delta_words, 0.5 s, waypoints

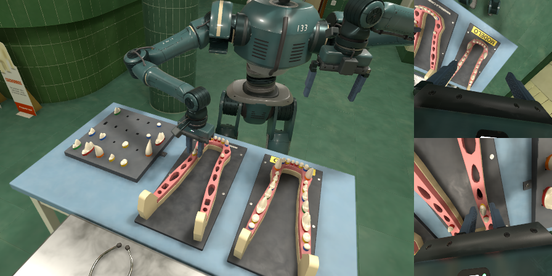R -1 634 679, 0 100 0, -89 0 46, 30. L 352 357 632, 0 100 0, 100 0 -8, 110. Base. Camera 677, 4 64 76, 100 -6 0

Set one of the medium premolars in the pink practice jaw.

R left 30 up 35 away 8 tipaway 0 L right 0 B500500500
